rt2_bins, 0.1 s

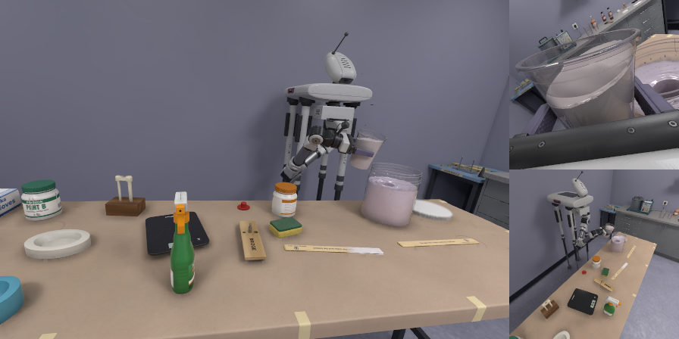R 650 -56 260, 28 94 -18, 91 -32 -26, 96. Base. Camera 1558 -693 421, -95 16 -28, 15 99 6

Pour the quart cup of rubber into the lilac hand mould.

0 137 130 140 127 131 128 39 128 128 128
